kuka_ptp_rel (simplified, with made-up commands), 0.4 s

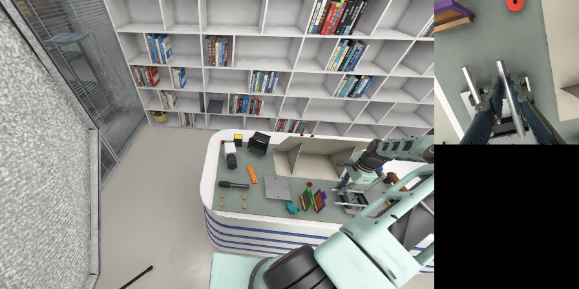R joints 58 61 24 78 -30 47 -115, 461 -404 69, 0 0 -100, 100 0 0, 13. Torso joints 383. Base. Camera 0 144 786, 69 7 -72, 11 -99 0

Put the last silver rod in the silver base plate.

PTP_REL {A1 -0.27, A2 1.21, A3 -0.36, A4 -0.56, A5 -0.28, A6 -0.71, A7 0.10}
GRIP(0.0)
